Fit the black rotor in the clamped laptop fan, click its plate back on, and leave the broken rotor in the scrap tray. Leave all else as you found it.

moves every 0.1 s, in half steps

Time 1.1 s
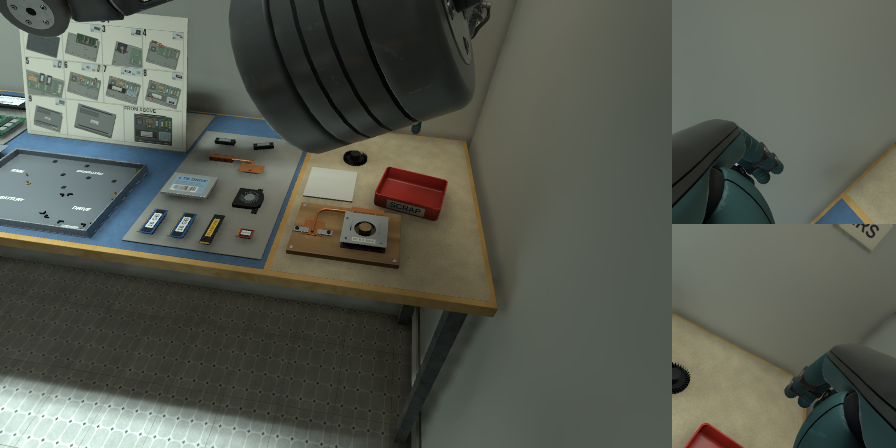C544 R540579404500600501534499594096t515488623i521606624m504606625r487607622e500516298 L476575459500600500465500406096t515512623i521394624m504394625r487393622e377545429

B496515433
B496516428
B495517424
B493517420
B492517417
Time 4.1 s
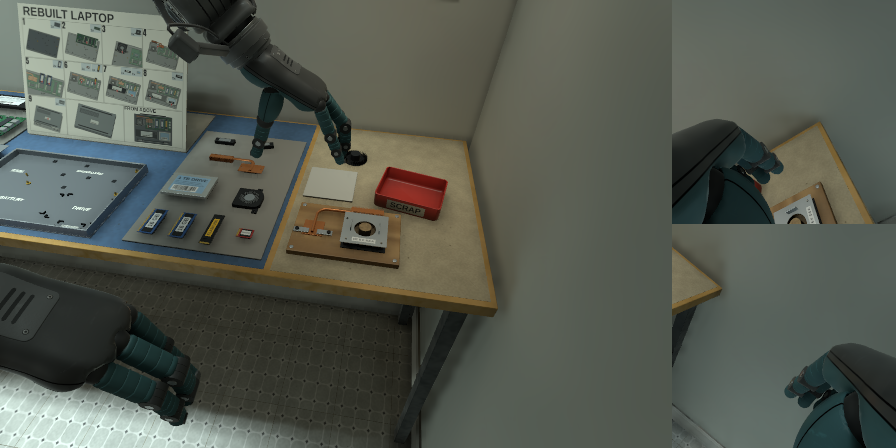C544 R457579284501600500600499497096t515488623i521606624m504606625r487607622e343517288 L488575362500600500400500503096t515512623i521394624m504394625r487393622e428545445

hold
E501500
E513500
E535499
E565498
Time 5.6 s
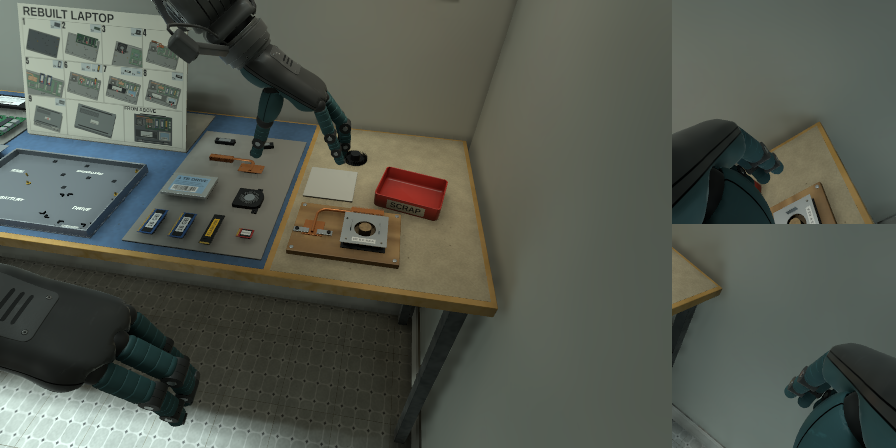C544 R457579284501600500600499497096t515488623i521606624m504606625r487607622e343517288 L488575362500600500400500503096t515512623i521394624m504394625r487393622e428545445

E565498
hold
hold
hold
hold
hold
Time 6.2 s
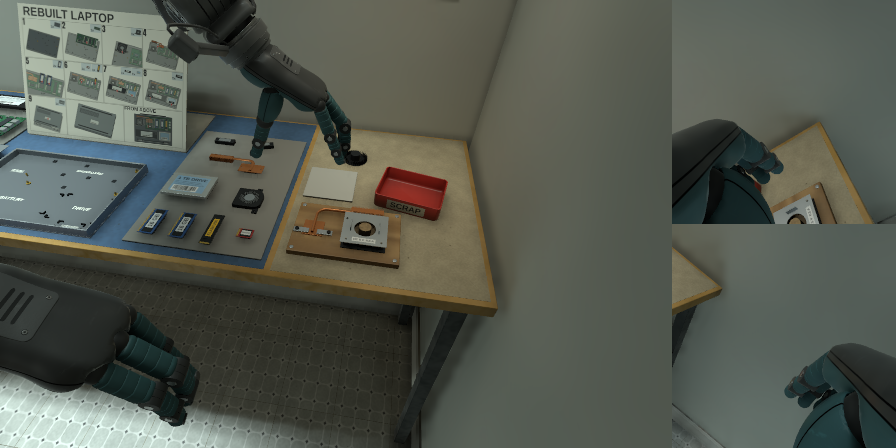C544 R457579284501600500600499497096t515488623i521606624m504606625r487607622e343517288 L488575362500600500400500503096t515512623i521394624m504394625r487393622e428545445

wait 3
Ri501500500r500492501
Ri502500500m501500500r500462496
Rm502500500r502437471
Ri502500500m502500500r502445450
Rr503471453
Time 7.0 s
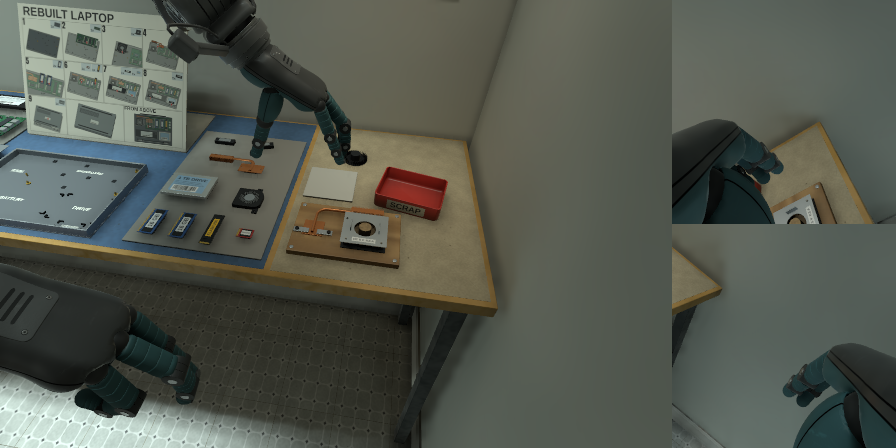C544 R457579284501600500600499497096t515488623i523605624m506606625r489541585e343517288 L488575362500600500400500503096t515512623i521394624m504394625r487393622e428545445

Rr501494471
Rr500500490
Rr500501495
Lm500501500
Li498500500m500515500r500508501
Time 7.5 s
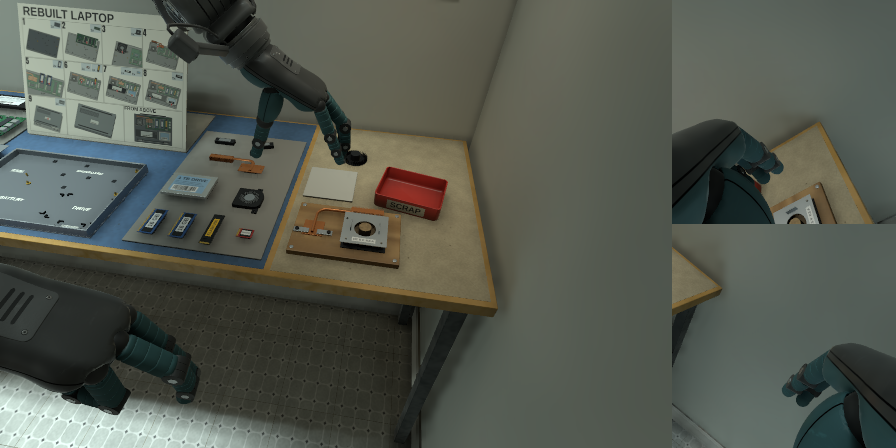C544 R457579284501600500600499497096t515488623i524605624m506606625r490540566e343517288 L488575362500600500400500503096t515512623i521394624m504394625r487393622e428545445

Li496500500m500547485r500538496
Li495500500m501556465r502563471
Lm502543453r502555450
Li498500500m502519463r503529453
Lr501506471
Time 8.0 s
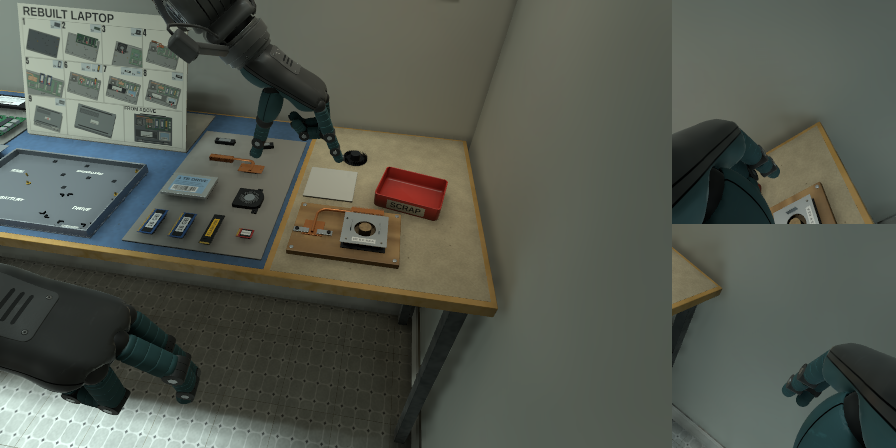C544 R457579284501600500600499497096t515488623i524605624m506606625r490540566e343517288 L488575362500600500400500503072t515512623i516396624m506456578r490460573e428545445

Lr500500490
Lr500499495
R507504511t500511501i500485501m500488500 L508504507t500489501i499511501
R520510533 L522508521r500500499
R534518557500502500500t500513501i500487500m500488500 L543516539500502500500t500487501i500513501
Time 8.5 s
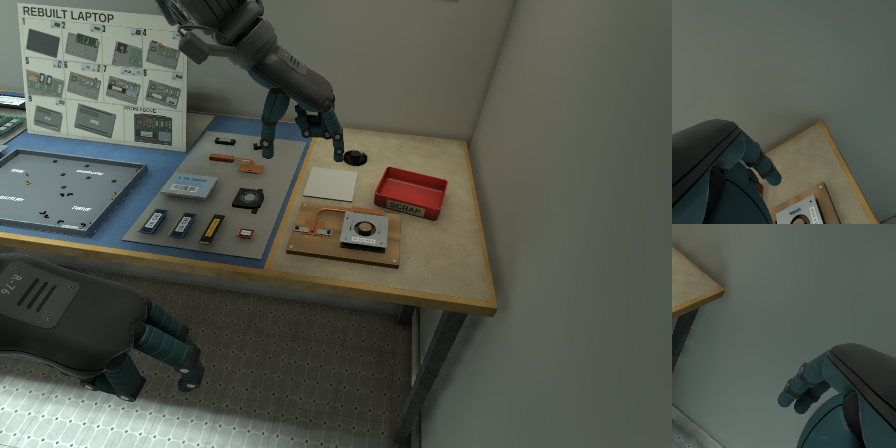C544 R459580288501600500600499497081t515498624i524591626m506596625r490540566e345519289 L491576364499600500400499503057t515502624i515405625m506457575r490460566e429544447

R546524577t500512500i500491500m500488500 L558522551t500490497i500513490
R553528588500502500500t500511500i500495500m500489500 L567526561500502500500t500488490i500513486
R556528591500504500500t500505500i500495500m500495500e553554537 L569528562500502500500t501487483i501511483
R555526593i500499500e556546516 L570526564500504500500t501491485i502509490
R555528588500504500500t500509500i500495500m500496499r500500499e560540510 L569526562t501490491i501503496
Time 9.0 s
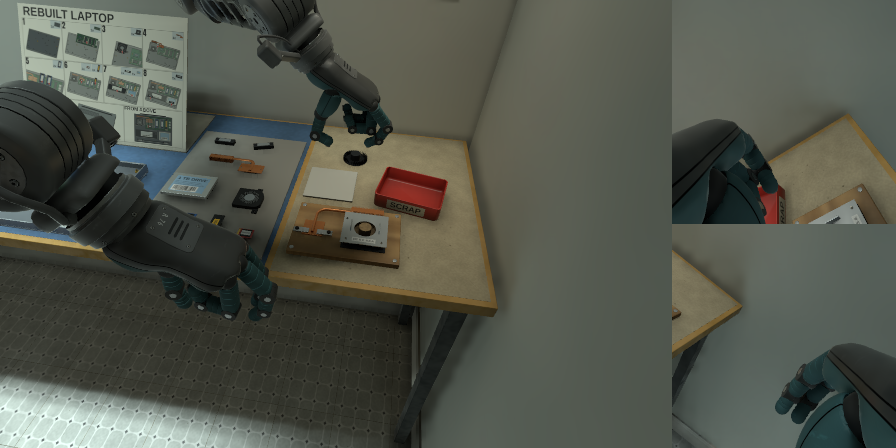C544 R473587310500600500600500494063t515508624i524584625m506586625r490540566e357533299 L508583380499600500400499506030t517485608i516424608m506457575r490460566e433542457

R554528590t500502500i500499500m500498500r500499500e564540511 L569528562499504497500t499496496i500503499
R554528590500504500500t500509500i500495500m500495500r500500499e569538510 L571528562499504497500t500496499i500503500
R554528590500504500500t500497500i500502500m500501501r500500501e569536515 L569528562500504500500i501504499m500500499r500500499
R554528590501504498500m500501500e577530511 L571526562500504500500t501490498i502511497m500500497r500500497
R553528592501504498500e585526502 L569526562t500498499i500503499m500500499r500500499
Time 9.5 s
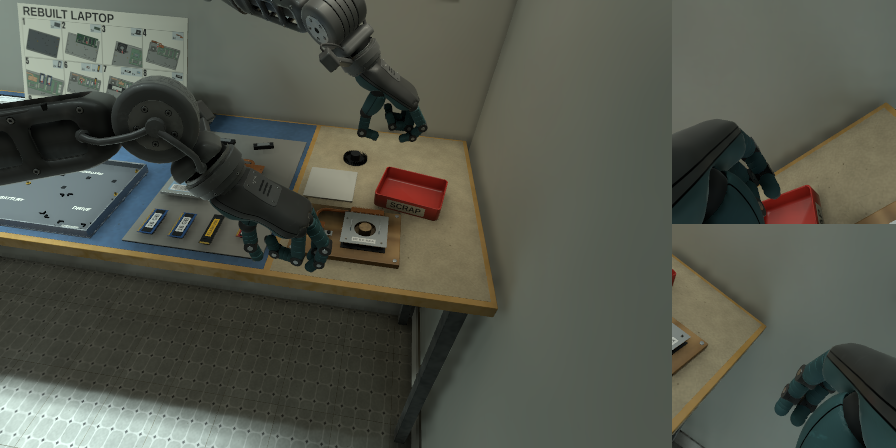C544 R487595334501600500600499490058t515511625i524583626m506584625r490540566e375543303 L526590396500600500400500509017t517476606i518432606m506457573r490460565e438537464

R554528590500504500500e592524500 L568526564t501491497i501509497m500500498r500500498
R555528588500504500500e593520513 L567526561500502500500t500503501i499495502m500500502r500500502
R554528590e596516516 L566524558501504498500
R553528592500502500500e603508515 L554520550
R555526588500504500500e610502515 L540516536
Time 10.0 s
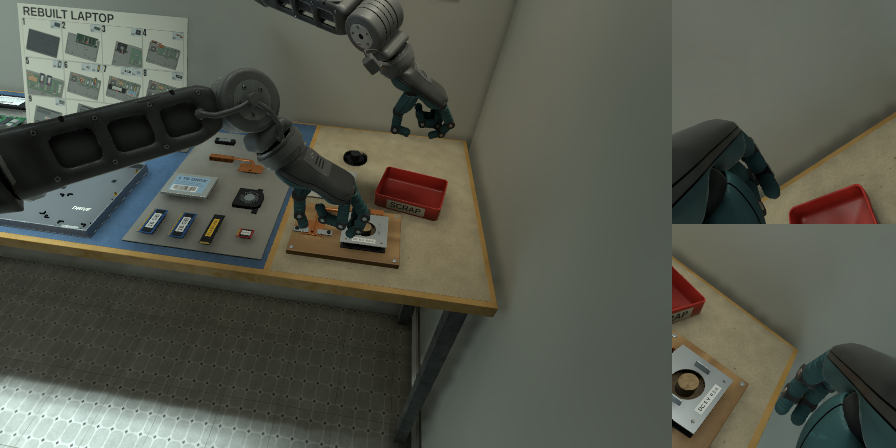C544 R501602358501600499599499487059t515510625i524584625m506584625r490540566e400547305 L542596411500600500401500511020t517477606i517428608m506457575r490460566e445533467

R553526588e609494521 L526510522
R552526585503502499500e597490538 Lt500501500
R544522572e569490551
R532516557502502501500e543492550
R518512537
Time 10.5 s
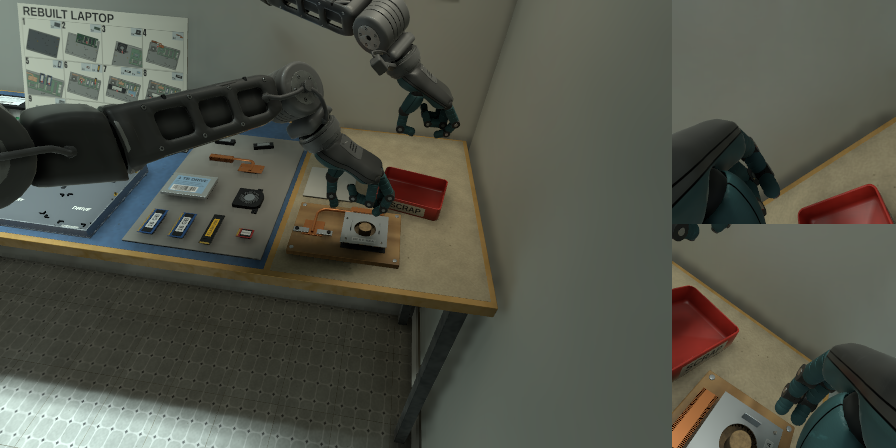C544 R512608376501600500599499485059t515510625i524584625m506584625r490540566e422545315 L544597413500600500401500511021t517478606i517428608m506457575r490460566e447532466

hold
hold
L500500500
R500500500
R508512501
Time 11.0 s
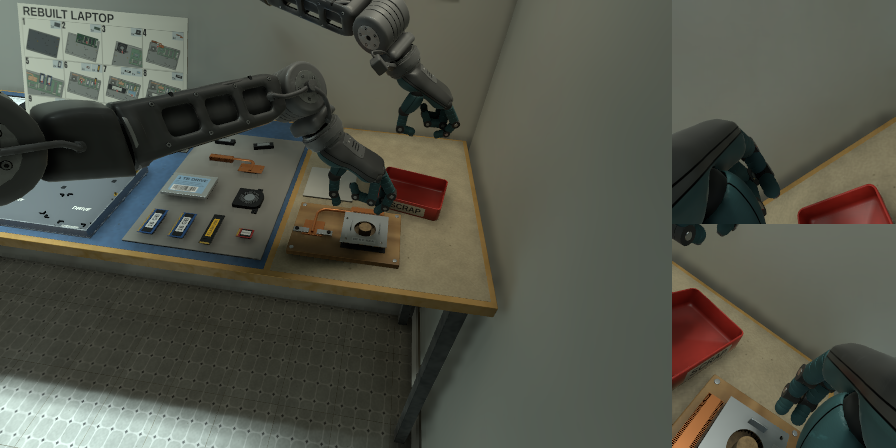C544 R513608377501600500599499485059t515510625i524584625m506584625r490540566e423545317 L544597413500600500401500511021t517478606i517428608m506457575r490460566e446532466

R522536504
R526552503
R519556505
R508546501
R502530501
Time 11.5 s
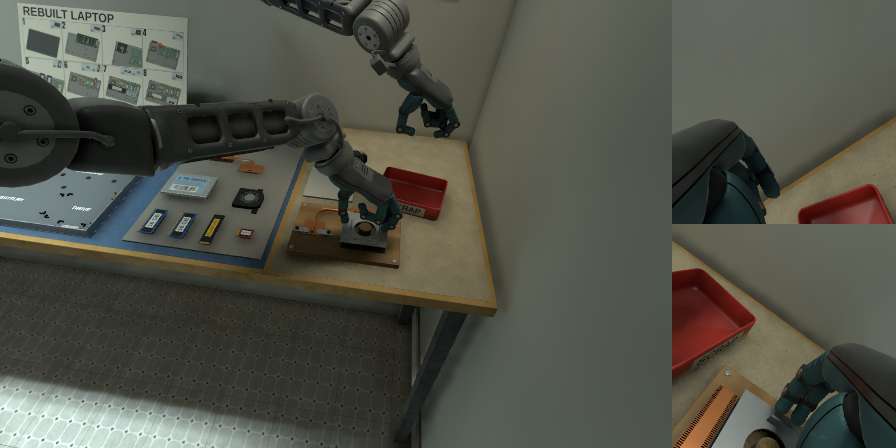C544 R517620378500600500599500485059t515510625i524584625m506584625r490540566e428543323 L544597413500600500401500511021t517478606i517428608m506457575r490460566e446532466

R503516499
R502512501
R500508500
hold
R498504499500498500500
hold
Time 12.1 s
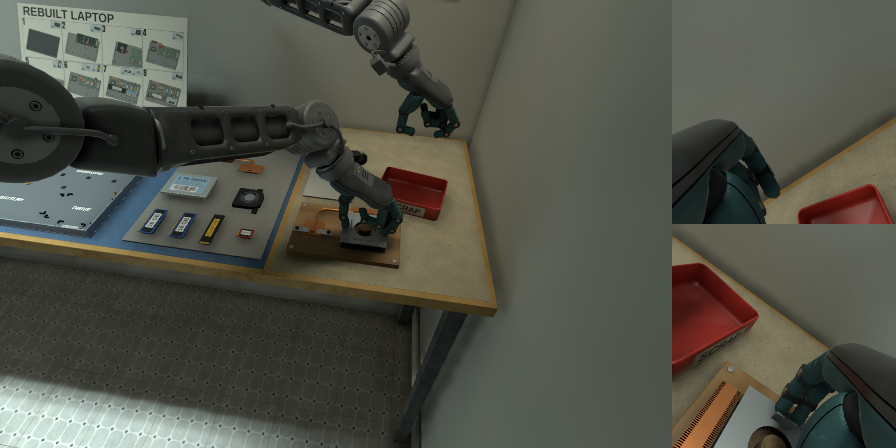C544 R518622378501600500599499485060t515509624i524584625m506584625r490540566e429543324 L545597413500600500401500511021t517478606i517428608m506457575r490460566e446532466

Rm501500500
R497504501t500505500i500495500m501495500
R499502502
Rm500495500
Rt500505500i500495500m499500500
Rt501507500i500497500m500497500r500500499
Rt502524496i499489498m500489497r500500497
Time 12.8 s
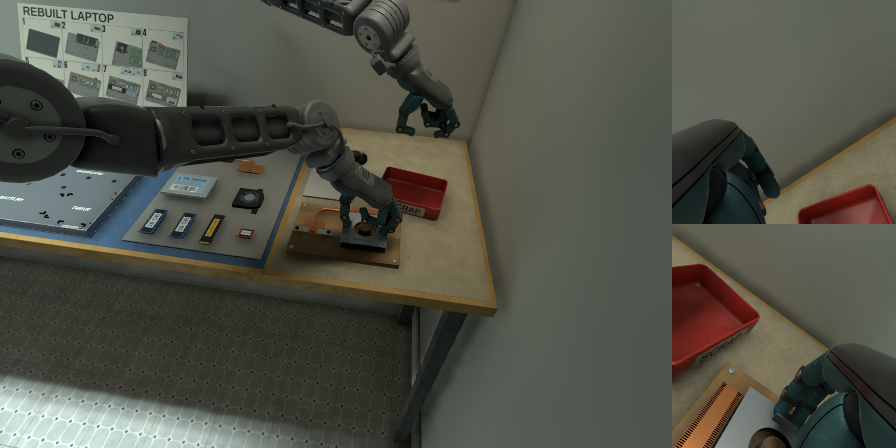C544 R518622378501600500599499486054t515511625i524580626m506581625r490540566e429543324 L545597413500600500401500511021t517478606i517428608m506457575r490460566e446532466

Rt503539490i498481497m500481495
Rt504544486i498478495m499479493r500500497
Rt504544486i498476495m499477493r500500497
Rt504544485
Rr500500497
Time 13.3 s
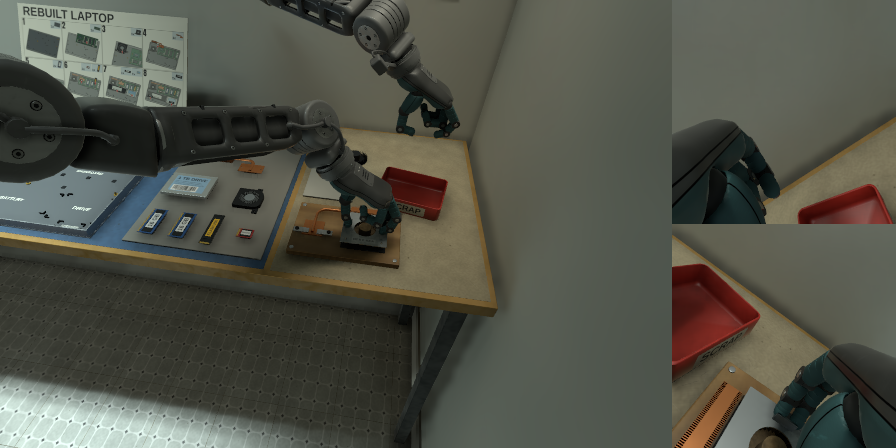C544 R518622378501600500599499486050t515514624i523579625m507579625r490540561e429543324 L545597413500600500401500511021t517478606i517428608m506457575r490460566e446532466

Rm499477493r500500497
hold
R499500502r500501497
R499498502499500497500
R500494500
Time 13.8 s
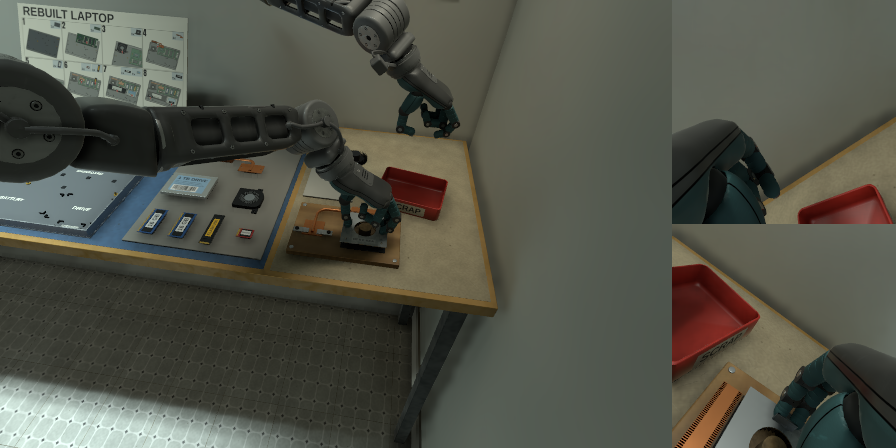C544 R518622378501600500599499486050t515515624i523579625m506579625r490541557e429543324 L544597413500600500401500511021t517478606i517428608m506457575r490460566e446532466

R502490501r500501499
R504488501499500497500
R504484501500500496500
R504482501
R501492498
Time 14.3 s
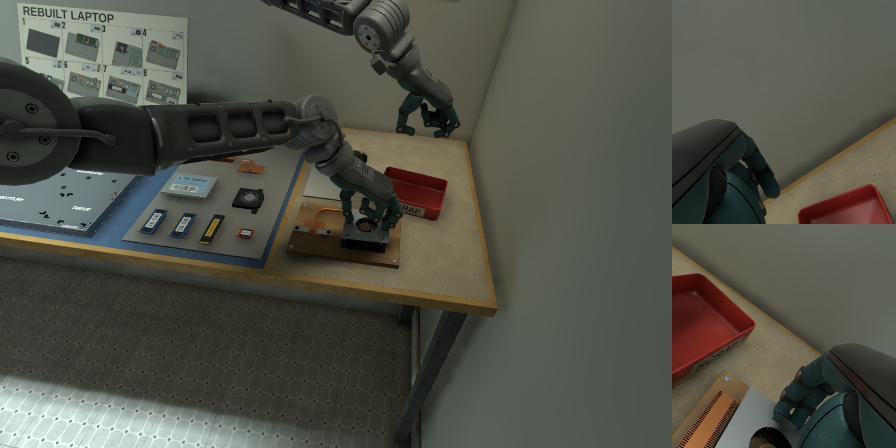C544 R518619379503600500599497486050t515515624i524579625m506579625r490542556e428543323 L544597413500600500401500511021t517478606i517428608m506457575r490460566e446532466

R498490499 L498502493
R498486499 L497504484
R492476499 L494508470
R484466498 L491510460
R462468499499500502500 L488510451500502500500
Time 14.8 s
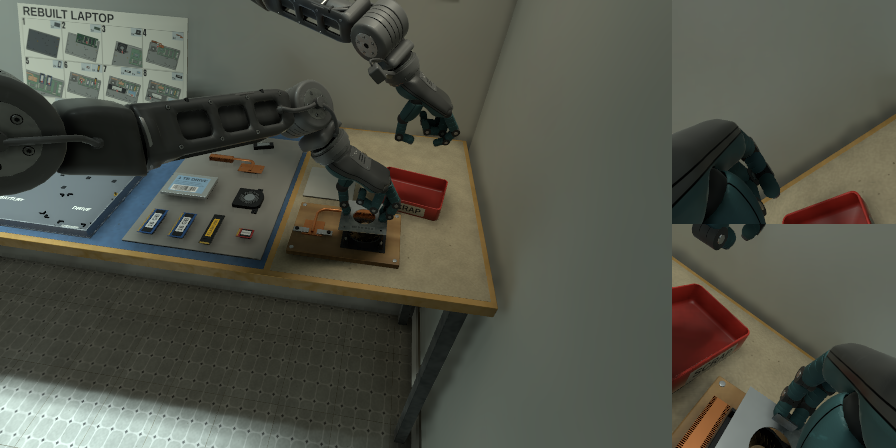C544 R516613378503600499599497486050t515515624i524579625m506579625r490542556e426544321 L543599406500600500401500511021t517478606i517428608m506457575r490460566e447533463

R435478502e457514471 L485512450500506500500
R413490504 L483514453500512500500
R401500504 L480516456500516500500
R394504503501500503500 L477516457500518500500
R393504501 L477516459500520500500
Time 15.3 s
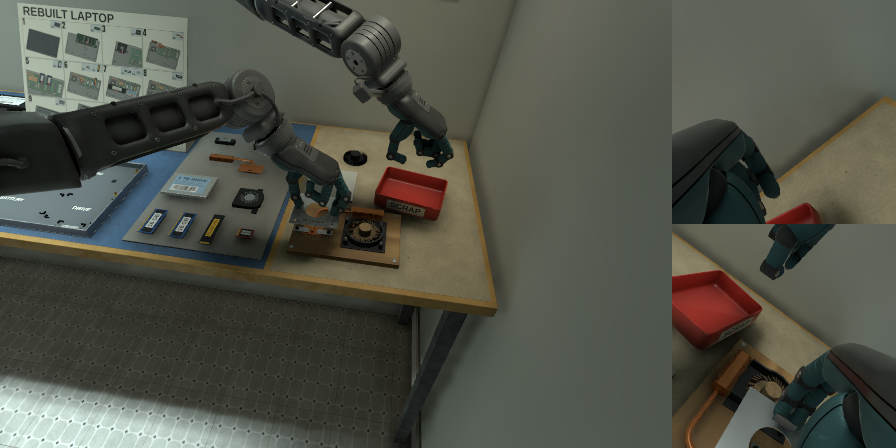C544 R492612379502600500599498486050t515515624i524579625m506579625r490542556e410548314 L538603394500600501403500524021t517478606i517428608m506457575r490460566e447534458

R395504502e431502472 L475516465500520500500e502498501
R394504503e436498472 L475516469500520500500
R396504504 L474516473498522499500
R399504503 L471516474499522502500
R414504502499500502500 L468518477499522502500
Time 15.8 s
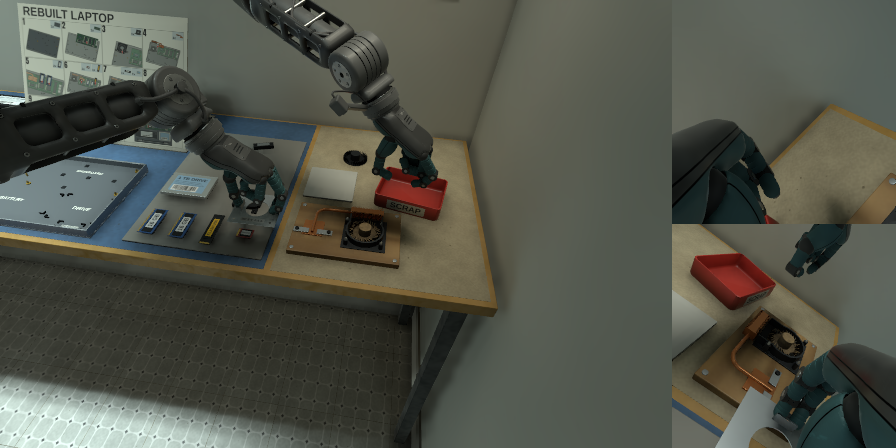C544 R465613380502600500599498486050t515515624i524579625m506579625r490542556e392547308 L531607386500600500409500542021t517478606i517428608m506457575r490460566e447534458

R435504502 L468516477500520500500
R461502501 L465518480500520500500
R483500500 L460520481500522500500
L461520484500520500500
L464520489500516500500
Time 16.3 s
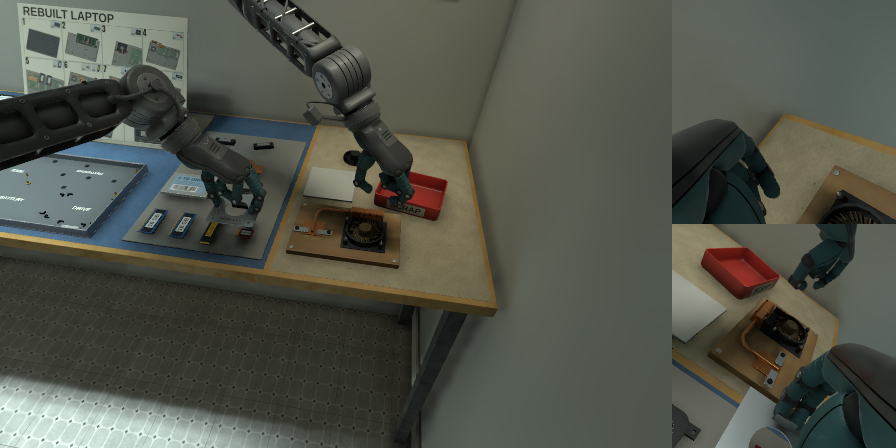C544 R458613380501600500599499486050t515515624i524579625m506579625r490542556e386546306 L522612381500600500418500558021t517478606i517428608m506457575r490460566e445535460

L467516492499512502500
L474512495500508500500
L485506494
R500500500
hold
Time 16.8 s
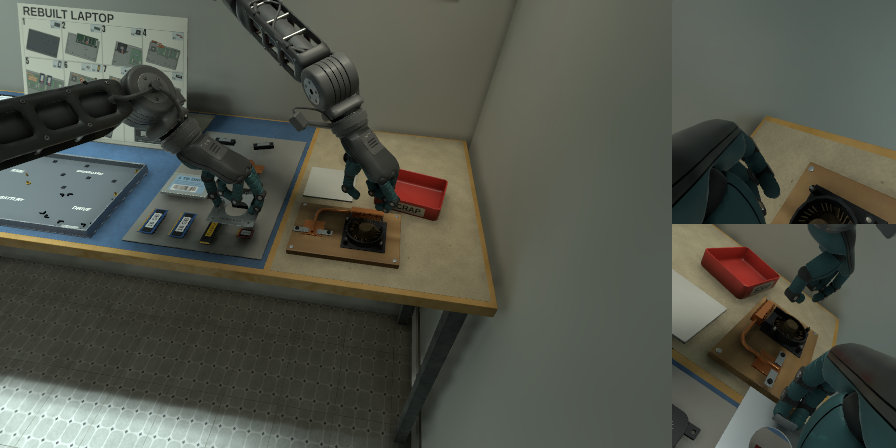C544 R458613380501600500599499486050t515515624i524579625m506579625r490542556e387546306 L517614380500600500421500562021t517478606i517428608m506457575r490460566e443536461

hold
L501522496
L502544490499502502500
L502558490
L503554492
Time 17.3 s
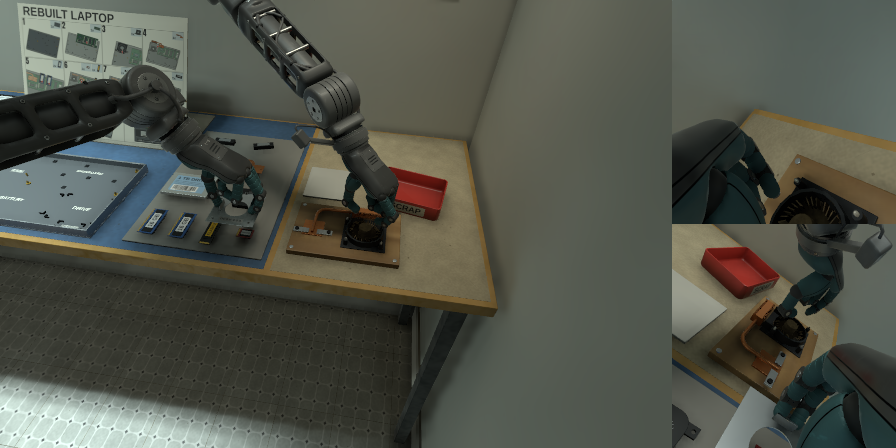C544 R458613380501600500599499486050t515515624i524579625m506579625r490542556e387546306 L517623379499600500422499562021t517478606i517428608m506457575r490460566e444537456

L501542498
L501526498
L502516501
L500510500
hold
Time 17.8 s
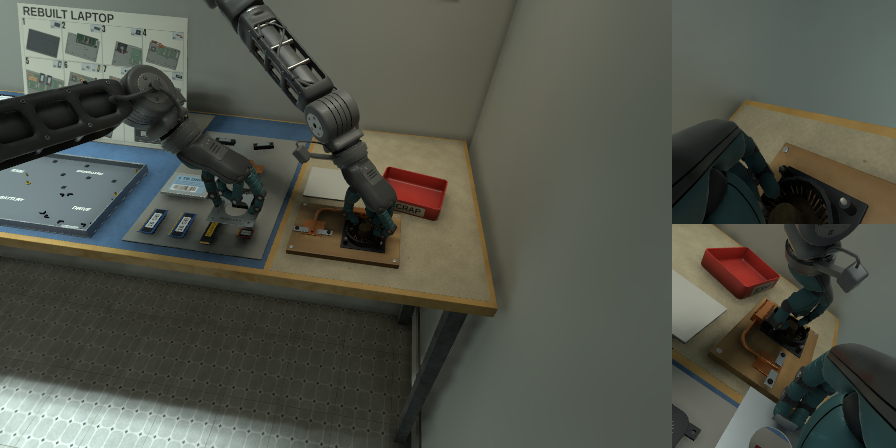C544 R458613380501600500599499486050t515515624i524579625m506579625r490542556e387546306 L517628378500600500422500562021t516479606i517428608m506457575r490460566e444537452

hold
Lt501495500i501505500
hold
Li501505500
L500502500i500505500
Lt500498500i500505500
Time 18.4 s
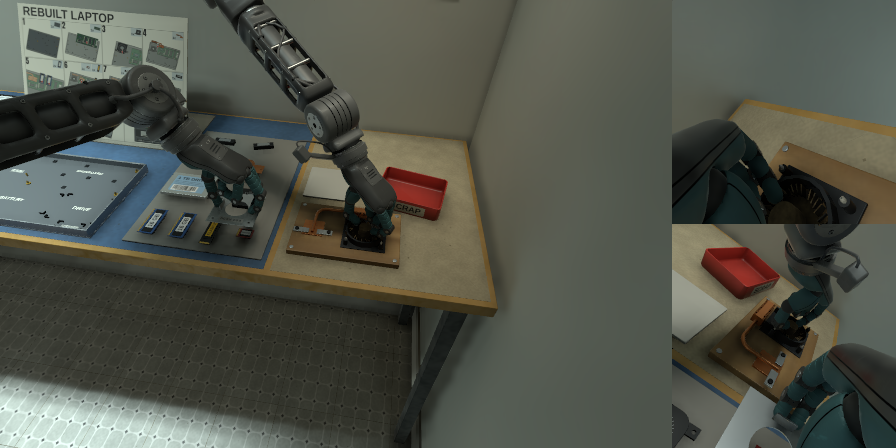C544 R458613380501600500599499486050t515515624i524579625m506579625r490542556e387546306 L517628378499600500422499562014t517475606i518435608m506457575r490460566e444537452

Lt500497500i500505500
L500502500t501496500i501505500
Lt501496500i500499500
Lt500499499i500502499m500500499
Lt500497498i500504497m500500498r500500498
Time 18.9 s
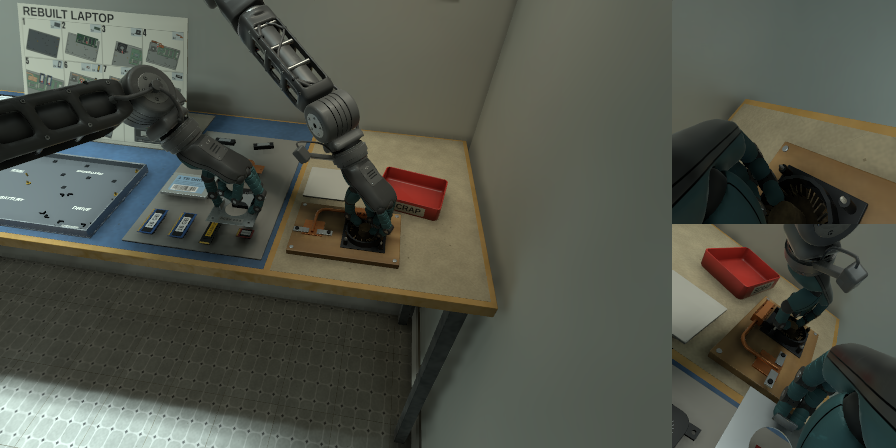C544 R458613380501600500599499486050t515515624i524579625m506579625r490542556e387546306 L517628378499600500422500562011t517472606i518437608m506457574r490460566e444537452

Lt500495497i501508496m500500497r500500497
Lm500500497
Lt501494498i502508497m500500497r500500497
Lm500500497r500500497
Lm500500497
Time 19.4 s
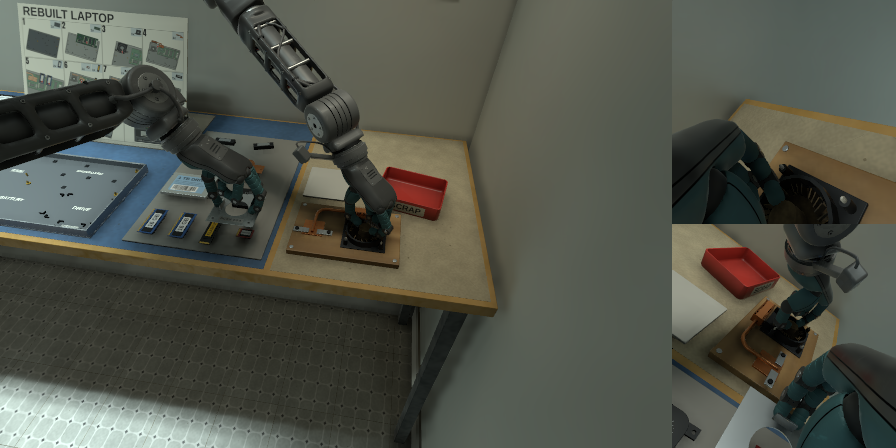C544 R458613380501600500599499486050t515515624i524579625m506579625r490542556e387546306 L517628379500600500422500562009t518471606i519437608m506457569r490460561e444537452

Lm500500497r500500497
hold
Lm500500497r500499497
L500494500
L500484500m500500497r500499498
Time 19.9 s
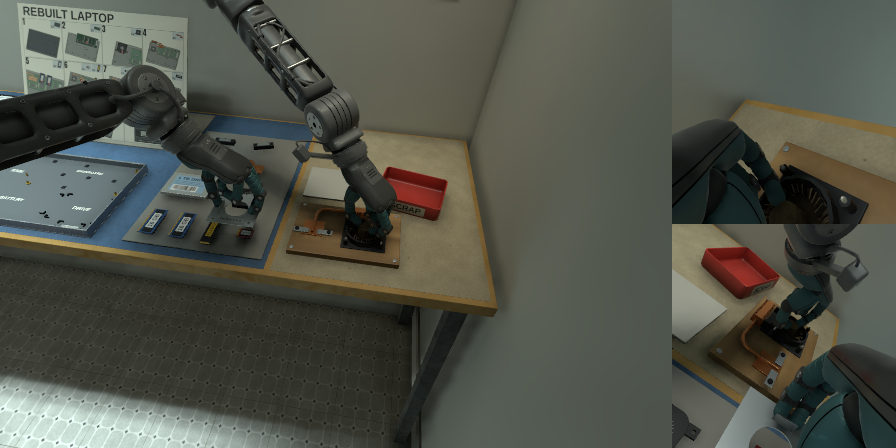C544 R458613380501600500599499486050t515515624i524579625m506579625r490542556e387546306 L517628379499600500422500562009t518471607i519437608m506457565r490459558e444537452

L500476500
L500472500m500499498r500499498
L505460504500498500500
L512450513500494500500
L526454529500490500500
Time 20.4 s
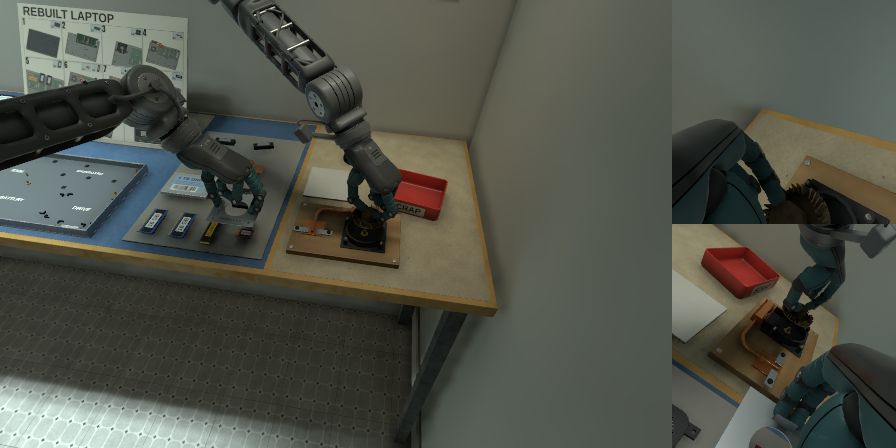C544 R458613380501600500599499486050t515515624i524579625m506579625r490542556e387546306 L519618380500600500420500560010t518471607i519437608m506456563r490458556e443537457

L535468543500486500500e507488526
L549484559500480500500e511488521
L560492569500476500500
L565498577500474500500
L567500578500474500500
